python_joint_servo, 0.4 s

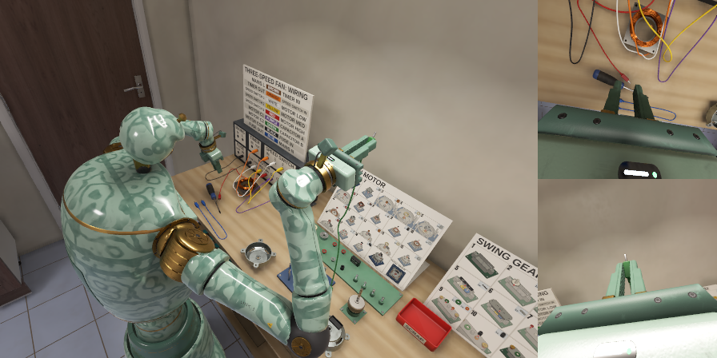R joints 64 67 6 131 68 -85 63, 452 -395 613, 97 -5 24, -5 -100 -1, 11. L joints 92 66 -82 128 109 -104 95, 437 272 168, 25 0 -97, 0 -100 0, 22. Torso joints 308. Base. Camera -72 -697 932, 51 61 -60, 79 -62 4
right.servo_j([1.109, 1.165, 0.096, 2.291, 1.193, -1.488, 1.102])
right.gripper.move(0.011)
left.servo_j([1.612, 1.147, -1.440, 2.240, 1.909, -1.818, 1.662])
left.gripper.move(0.022)
torso.move(0.308)
base.move(0.000, 0.000, 0.000)

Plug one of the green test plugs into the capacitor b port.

right.servo_j([1.667, 0.988, -0.467, 2.299, 1.393, -1.982, 1.484])
right.gripper.move(0.000)
left.servo_j([1.615, 1.150, -1.438, 2.243, 1.912, -1.819, 1.662])
